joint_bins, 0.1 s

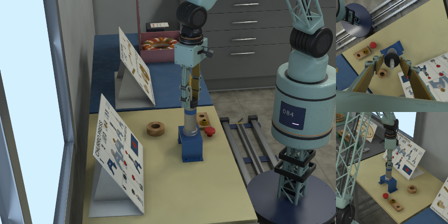R joints 18 25 114 0 41 64, 660 -203 1085, 0 0 -100, 99 15 0, 65. Torso joints 152. Base. Camera 2008 784 1993, -67 -55 -50, -63 78 -2

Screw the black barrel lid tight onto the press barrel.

128 128 128 128 128 97 94 128 128 128 128
